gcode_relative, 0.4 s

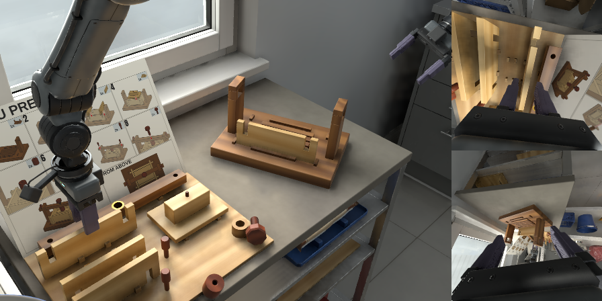R 309 -234 199, 14 74 -66, -95 -9 -30, 94. L 243 654 96, 0 0 -100, 97 24 0, 34. Base. Camera -453 725 756, 70 -38 -60, -47 -88 2

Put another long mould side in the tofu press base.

T2 G91 G1 X-0.3 Y0.2 Z-26.5
